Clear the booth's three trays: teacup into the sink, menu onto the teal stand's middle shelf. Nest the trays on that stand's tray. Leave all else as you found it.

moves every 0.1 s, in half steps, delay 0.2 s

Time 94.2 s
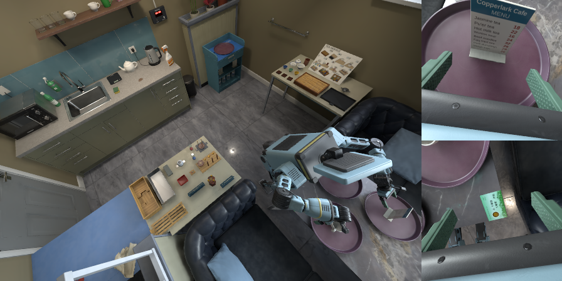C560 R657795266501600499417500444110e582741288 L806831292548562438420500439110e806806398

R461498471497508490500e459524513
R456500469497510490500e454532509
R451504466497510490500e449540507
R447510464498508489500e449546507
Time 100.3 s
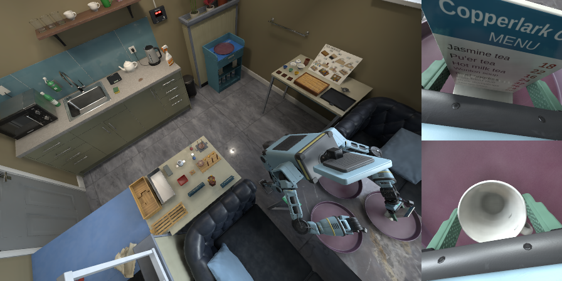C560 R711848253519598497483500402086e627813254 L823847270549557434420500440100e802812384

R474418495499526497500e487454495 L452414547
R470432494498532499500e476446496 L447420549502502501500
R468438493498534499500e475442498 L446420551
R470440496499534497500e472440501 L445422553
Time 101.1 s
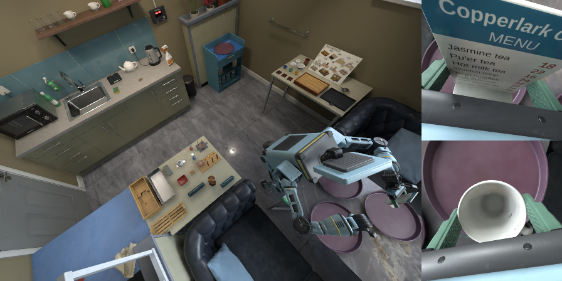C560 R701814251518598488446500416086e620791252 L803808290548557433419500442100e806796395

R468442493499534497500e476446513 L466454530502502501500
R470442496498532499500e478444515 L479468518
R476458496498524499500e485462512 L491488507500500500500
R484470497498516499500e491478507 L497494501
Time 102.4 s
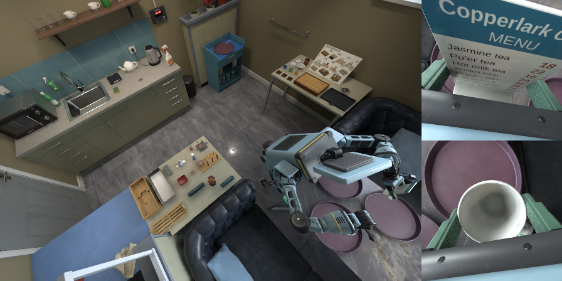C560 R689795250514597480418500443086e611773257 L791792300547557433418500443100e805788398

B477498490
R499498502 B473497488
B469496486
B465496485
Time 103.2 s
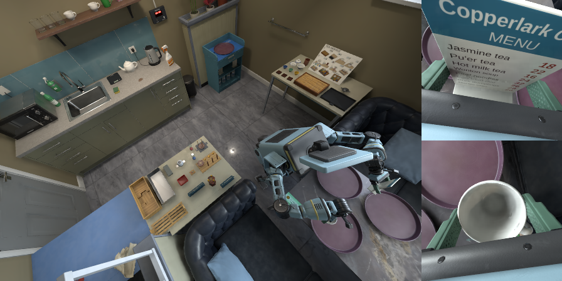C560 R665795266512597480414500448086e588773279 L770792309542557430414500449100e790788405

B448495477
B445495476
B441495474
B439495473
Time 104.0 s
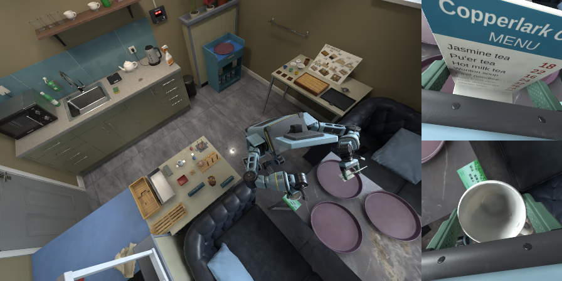C560 R618795305509597478408500461086e544773328 L729792332532557424408500461100e763788424

B429494469
B428494468
B427494468
B426494468
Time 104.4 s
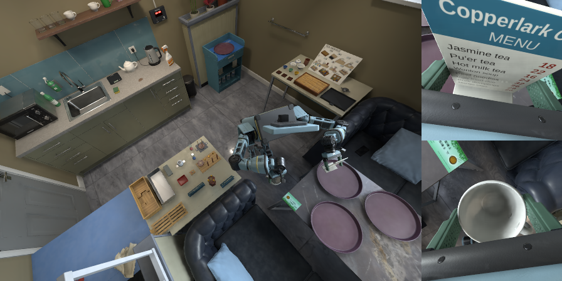C560 R595795329508597477405500469086e520773362 L707792347526557422405500469100e746788438

L502500501 B425493467
B425493467
B425494467
B426494468
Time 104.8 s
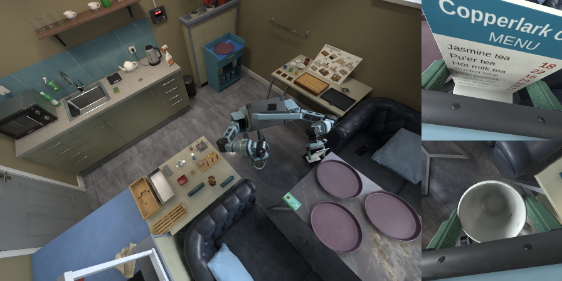C560 R569795360505597477402500478086e497773402 L683792368518557420402500478100e731788455

B425494468
B426494468
B427494468
B428493468
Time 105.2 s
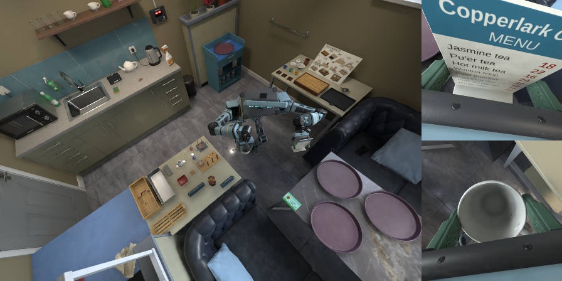C560 R544795400503597476401500489086e479773443 L657792394509557418401500489100e716789473

B429493469
B430494470
B432494471
B434494471
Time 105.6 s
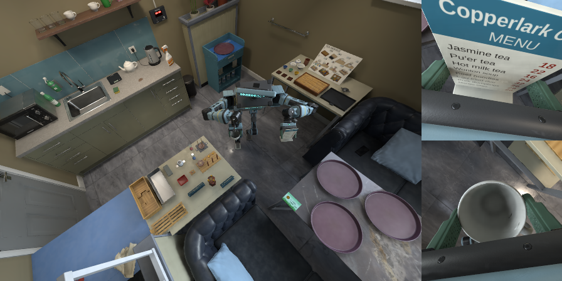C560 R525795436500597476400500499086e465773485 L638792419501557418400500499100e704789492

B437495472
B439495473
B442495475
B445495476
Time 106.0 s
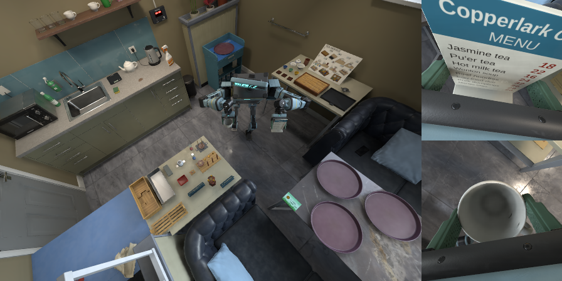C560 R511795470498597476400500507086e456773525 L622792444494557418400500508100e695789510

B447495477
B451495478
B454495480
B458496482
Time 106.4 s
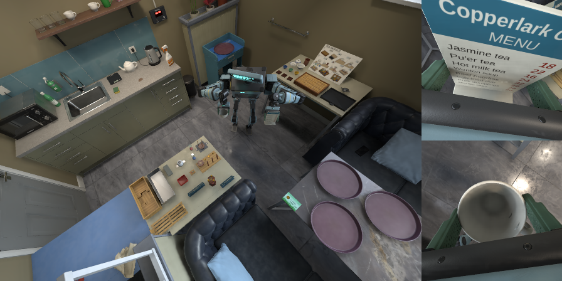C560 R502795500497597476401500515086e451773558 L611792466487557419401500515100e688789526

B461496483
B465497484
B469497486
B473497489
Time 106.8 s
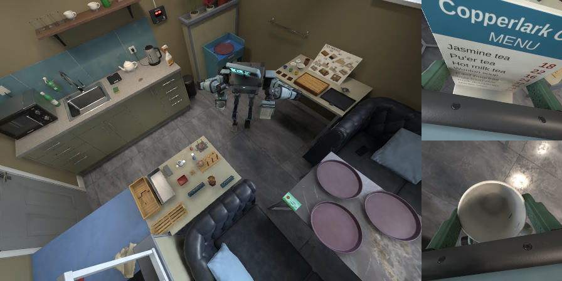C560 R497795521495597476402500520086e449773585 L604792481483557420402500520100e684789539

B477497490
B481498492
B485498493
B489499495
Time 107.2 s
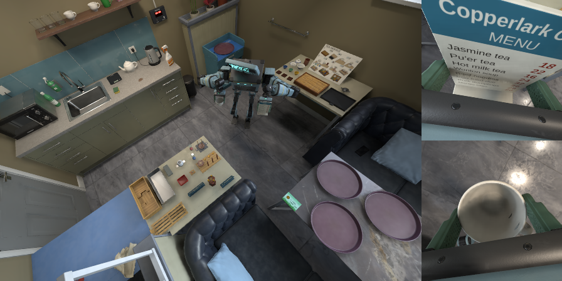C560 R494795539494597477403500524086e449773602 L599792494480557420403500525100e681789547

B493499497
hold
B503499495
B508497487
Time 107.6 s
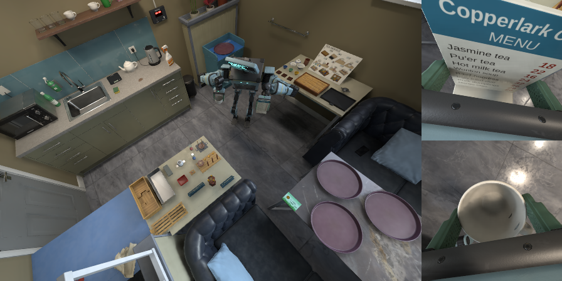C560 R493795545494597477403500526086e448773609 L597792499479557421403500526100e680789551

B513493477
B518490468
B523488460
B527485452
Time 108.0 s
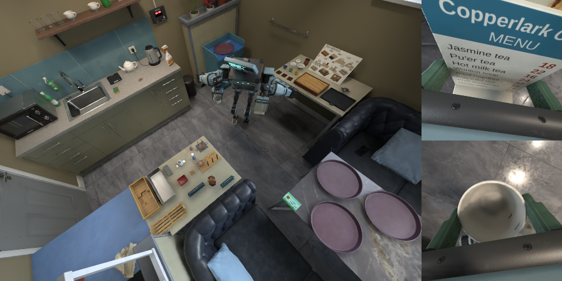C560 R487795546493597477404500529086e445773611 L589792496475557422405500530100e674789545

B531483445
B535481439
B538479433
B540476428
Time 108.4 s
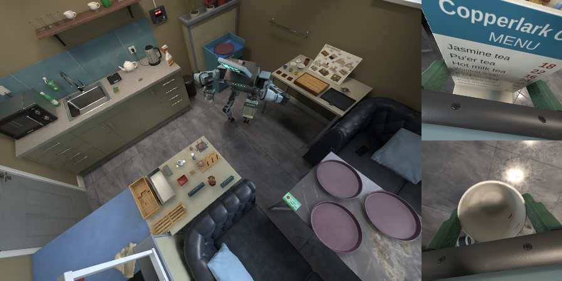C560 R467795550490597478409500540086e430773622 L562792488466557425409500541100e648789524

B542475424
B544474421
B545474420
B545474418
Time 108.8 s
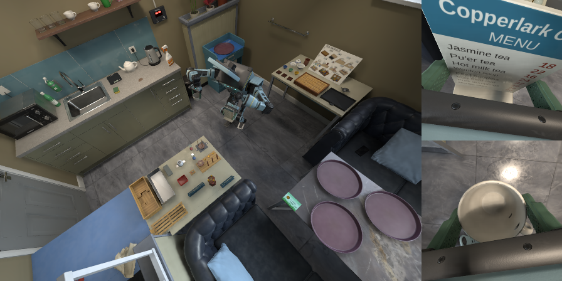C560 R432795563486597480419500558086e411773641 L513792482452557434419500559100e603789499

B545474418
B545474420
B544474422
B542475425
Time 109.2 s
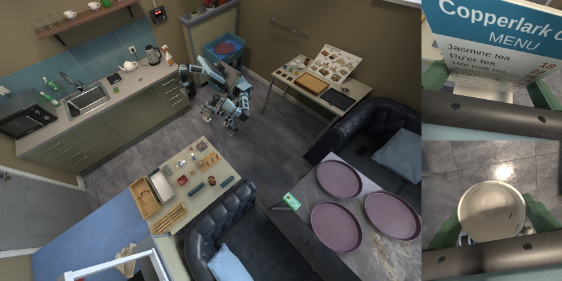C560 R396795587482597485436500577086e395773668 L455792489437557448436500577100e546789483

B539477429
B536479434
B533482440
B530484446
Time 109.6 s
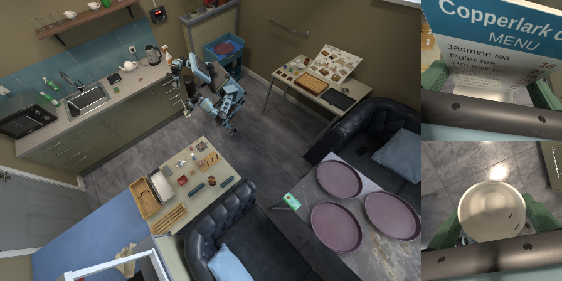C560 R368795617479597489455500589086e386773696 L403792509427557464456500590100e491789481

B526486454
B522488462
B517491470
B512494479
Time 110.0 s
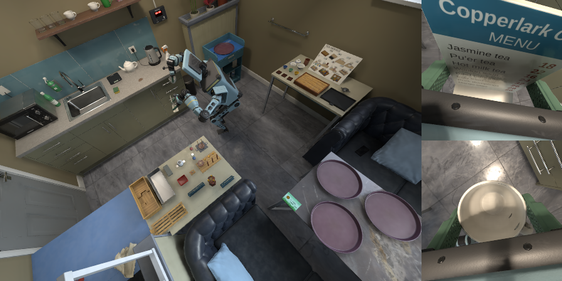C560 R352795646477597493473500596086e385773717 L365792533421557478473500596100e452788488

B507497488
hold
hold
hold
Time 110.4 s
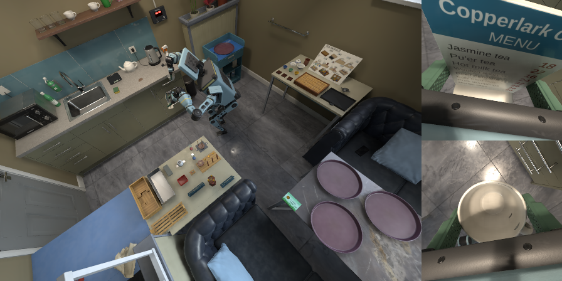C560 R347795658477597495480500598086e385773726 L352792544420557484480500598100e436788492

hold
hold
hold
B503501499
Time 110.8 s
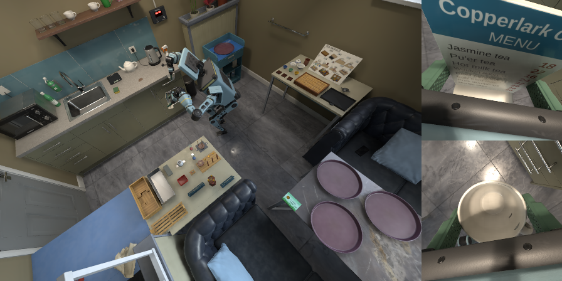C560 R347795657476597495480500598086e385773726 L353792544419557484480500598100e437789492

B508503499
B513504498
B517506497
B521507496
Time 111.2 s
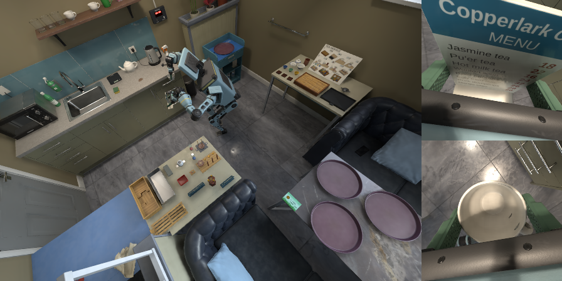C560 R347795657476597495480500598086e384773725 L352792543419557484480500598100e435789492

B525509495
B530510495
B534511494
B538512493
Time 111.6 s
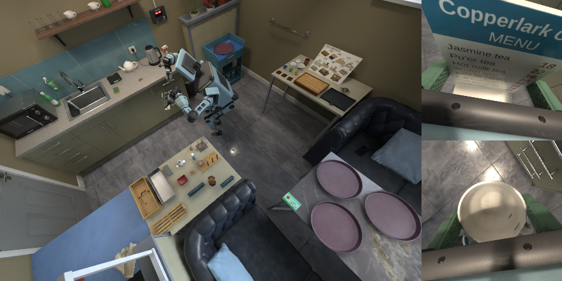C560 R340795654476597495481500598086e377773722 L344792541419557485481500598100e425789488

B541514492
B544515492
B548516492
B552517491
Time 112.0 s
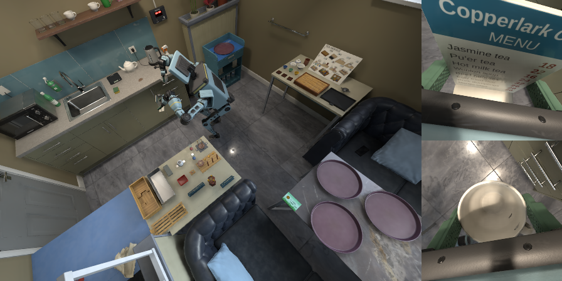C560 R324795649476597496483500599086e364773716 L326792535419557486483500599100e407789481

B555518490
B557519489
B560520489
B562521489
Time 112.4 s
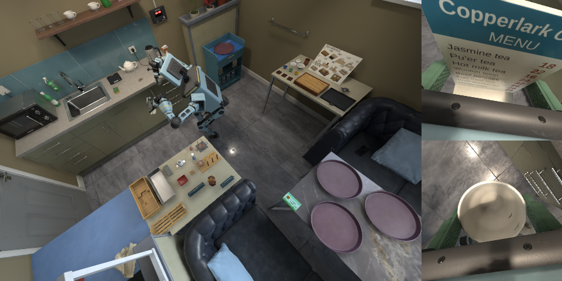C560 R307795643476597496485500599086e345773707 L306792529419557488486500599100e383789471

B565521489
B567522488
B568522488
B569523487
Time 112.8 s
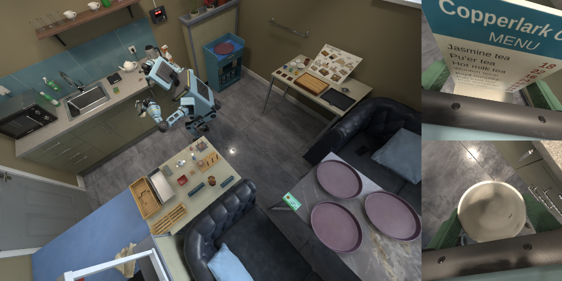C560 R280795634476597497489500599086e323773698 L274792520418557491490500599100e353789461

B570523487
B571523487
B571523487
B571523487
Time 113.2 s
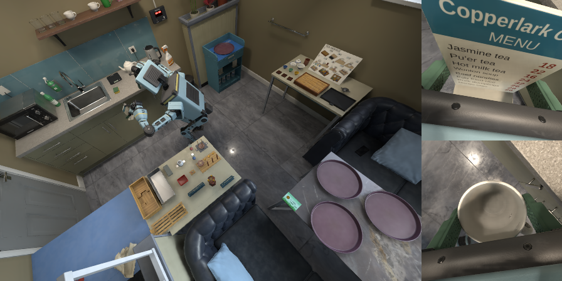C560 R252795626476597498493500600086e298773689 L242792513418557495493500600100e319789451

B571524487
B570524488
B570523488
B569522488
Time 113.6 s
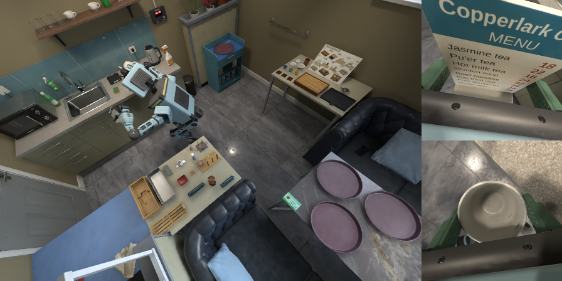C560 R224795620476597499497500600086e272773681 L209792507418557498497500600100e283788442

B567522487
B566522488
B565521488
B562520489
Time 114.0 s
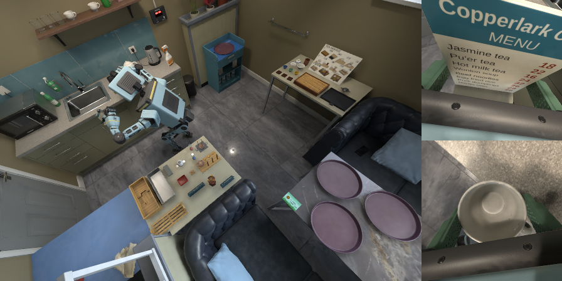C560 R199795615476597500500500600086e247773673 L181792503418557501501500600100e248789434

B559520489
B557519490
B554518490
B551517491
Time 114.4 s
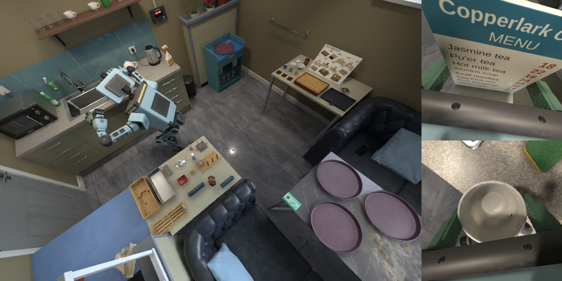C560 R170795611476597501504500600086e223773668 L148792499418557504505500600100e217789429

B548516491
B544515492
B540513493
B537512494
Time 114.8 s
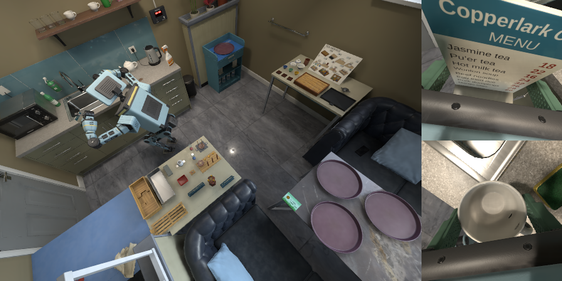C560 R151795608476597502507500600086e203773664 L126792497418557506507500600100e190789425

B533511494
B529510494
B524508495
B520507497
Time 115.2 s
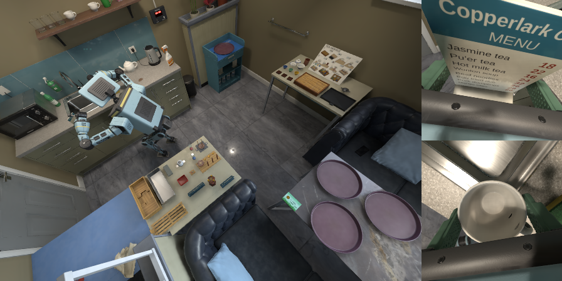C560 R133795606476597502509500600086e189773661 L106792496418557508509500600100e171789423

B516505498
B511504498
B507502498
hold
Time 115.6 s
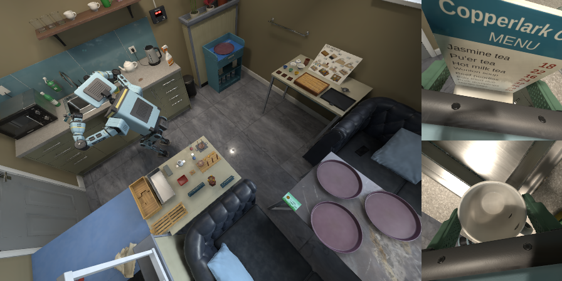C560 R125795606476597502510500599086e181773660 L096792496418557509511500599100e160789421

hold
hold
hold
hold
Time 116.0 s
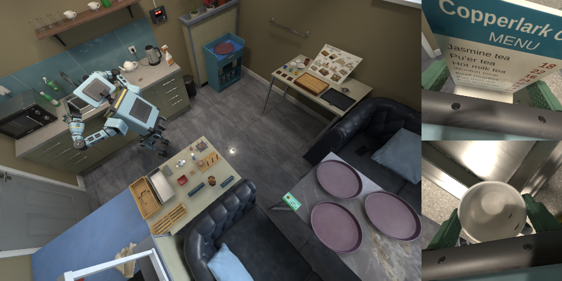C560 R123795606476597502511500599086e180773660 L094792496418557509511500599100e158789421

hold
hold
R490502505 L498512499
R477504511 L496530501
R455510518501502498500 L489556500
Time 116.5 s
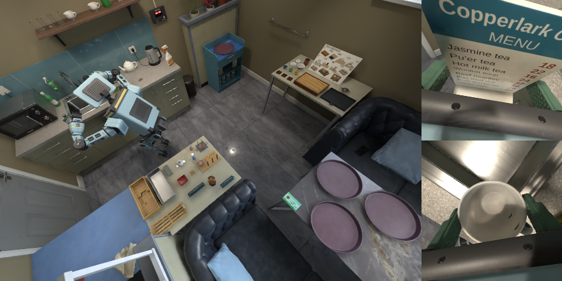C560 R123795606476597502510500599086e180773660 L094792496418557509511500599100e158789421

R436514526499504497500 L487580500
R420518533499504496500 L485598501
R413518537501506496500 L483604500e508540490
R410524538501506498500 L487606502
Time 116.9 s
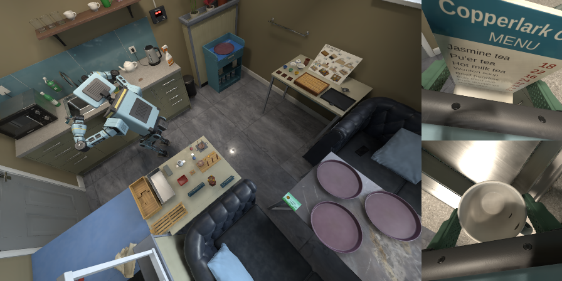C560 R114797610478597502512500599086e177775657 L092804496418557509511500599100e159794420

R415532536501504498500 L491606501
R430554530e474518472 L495606502
R448574522500502500500e480526484 L499608502
R472588513500502500500 L505608504
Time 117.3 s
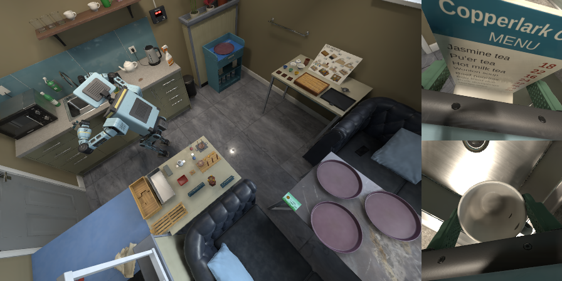C560 R098802617480598503515500599086e169777649 L089824496418557509511500599100e160804419

R490596505 L509606505e506548506
R500600500 L513604505501498498500e506546508
R502600501 L517604506e505546510
R502596501 L519606507500498500500e506548513
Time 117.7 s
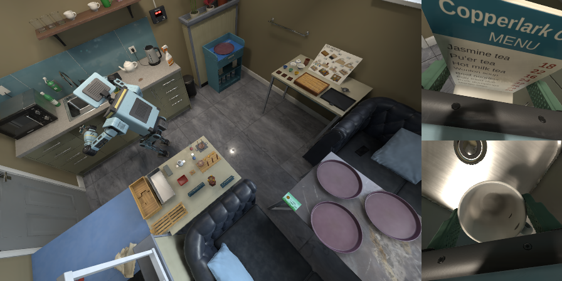C560 R088821621481598503517500599086e167785649 L089850497418557509511500599100e161815420

R501586498 L521604507e507550517
R501572498 L528604512500498500500e508554520
R502560501 L533602514500496500500e508556524
R502542501 L538598520e507556528
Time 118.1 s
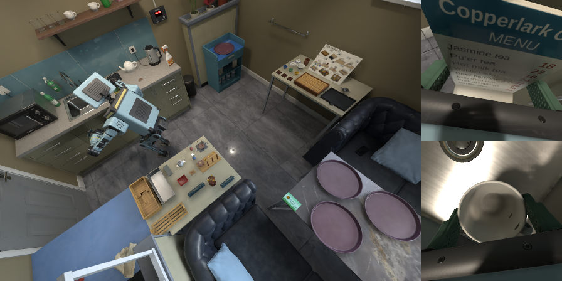C560 R088840621481598503517500599086e167795651 L093870498418557508510500600100e162826423

R500528500 L541596523500498500500e510558531
R500514500 L548592526500496500500e511558536
L553586529500496500500e513558541
L559582536500496500500e516560544
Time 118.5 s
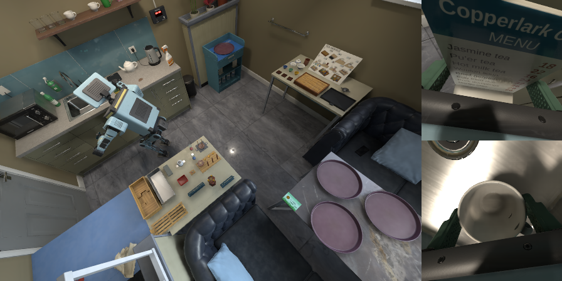C560 R088852621481598503517500599086e168799652 L101895503418557506508500600100e164838429

L563578537500494500500e519560547
L566574540e523558550
L569570544500496500500e526556554
L571568544499494497500e529554557
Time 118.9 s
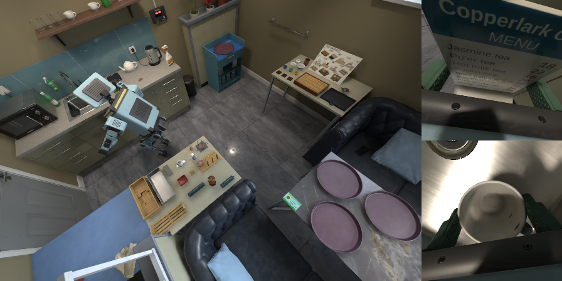C560 R088853621481598503517500599086e168800652 L114914510418557503504500600100e168851438

L571566544e532552558
L571566544500496500500e536550559
L571568544500494500500e541548563
L566562540500494500500e542542561
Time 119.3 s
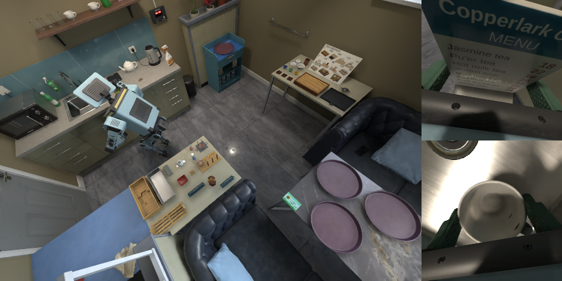C560 R088853621481598503517500599086e168800652 L127927519418558500501500600100e174863450

L559554536500496500500e538532556
L546542527
L526524518
L512512508
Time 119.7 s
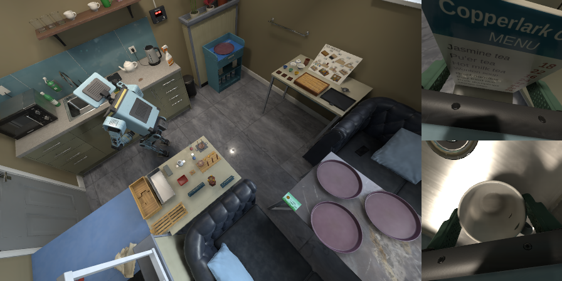C560 R088853621481598503517500599086e168800652 L142941528418557497497500600100e183872463

hold
hold
hold
R500500500 L500498500500498500500
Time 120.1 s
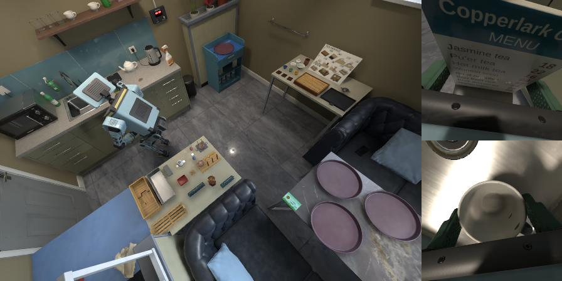C560 R088853621481598503517500599086e168800652 L147946531418557497497500600100e186874467

R500506500
R500510500 L500500500
R500510500
R501510498
R501512498
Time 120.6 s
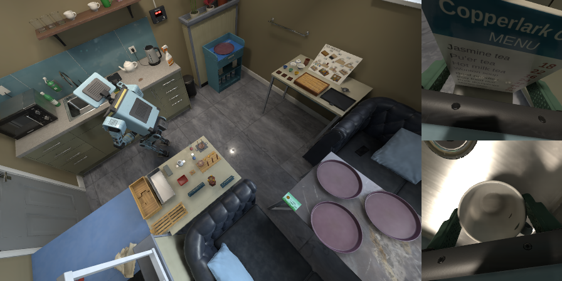C560 R088855621481598503517500599086e168800652 L147946531418557497496500600100e186874467

R500498500
hold
hold
hold
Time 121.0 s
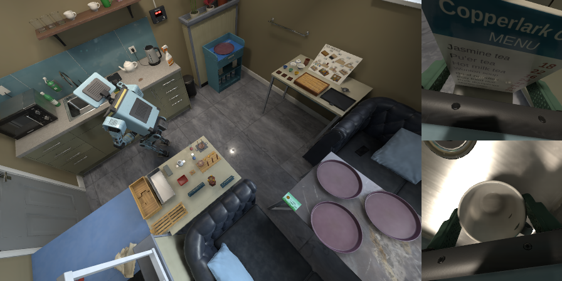C560 R088855621481598503517500599086e168801652 L147946531418557497496500600100e186874467

hold
hold
R501500498500500500524
hold
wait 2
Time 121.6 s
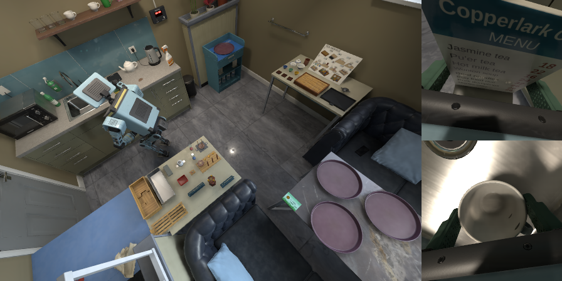C560 R088855621481598503517500599095e167801652 L147946531418557497496500600100e186874467

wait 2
R500492500
R500474500
R500446500
R499418502
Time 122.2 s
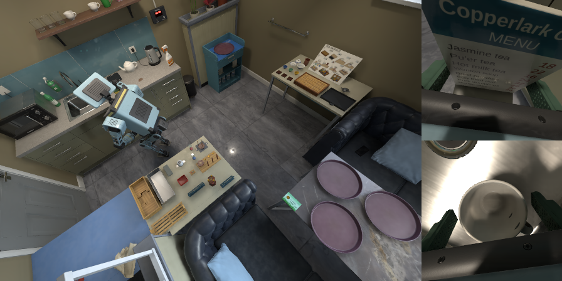C560 R088854621481598503517500599110e167800652 L147946531418557497496500600100e186874467

R500400500
R500394494e496448488
R502398482e497448484
R504402463501500503500e491452478
